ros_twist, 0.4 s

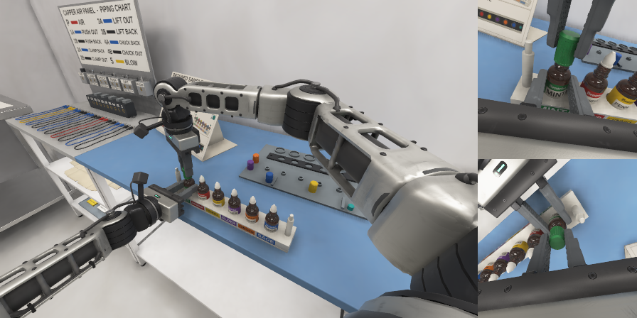R 553 -175 104, 0 0 -100, 100 2 0, 22. L 551 -171 46, 42 -89 -17, -91 -42 0, 32. Base. Camera 113 -50 422, 69 -47 -55, -57 -82 0

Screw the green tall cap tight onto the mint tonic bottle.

right_twist: {linear: {x: 0.001, y: 0.000, z: -0.001}, angular: {x: 0.01, y: 0.01, z: -1.94}}
right_gripper: {position: 0.000}
left_twist: {linear: {x: 0.000, y: 0.000, z: 0.000}, angular: {x: 0.00, y: 0.00, z: 0.00}}
left_gripper: {position: 0.001}
cmd_vel: {linear: {x: 0.000, y: 0.000}, angular: {z: 0.000}}
